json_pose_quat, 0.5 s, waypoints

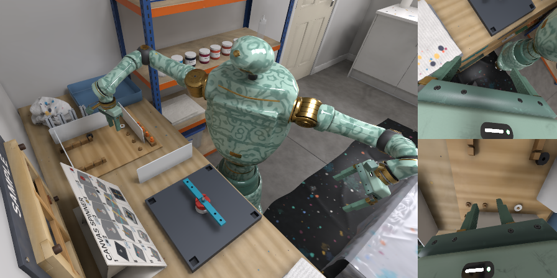R 307 -565 148, -1 0 -100, -21 -98 0, 40. L 361 411 274, 15 -54 -83, -96 -27 1, 110. Base. Camera 977 171 934, -68 -26 -68, -39 92 4
{"right": {"position": [0.307, -0.565, 0.148], "rotation": [0.001, 0.995, -0.104, -0.003], "gripper": 0.040}, "left": {"position": [0.361, 0.411, 0.274], "rotation": [0.181, 0.763, -0.576, 0.232], "gripper": 0.110}, "base": [0.000, 0.000, 0.000]}

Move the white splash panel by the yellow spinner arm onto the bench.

{"right": {"position": [0.245, -0.695, 0.152], "rotation": [0.000, 0.967, -0.254, -0.004]}}
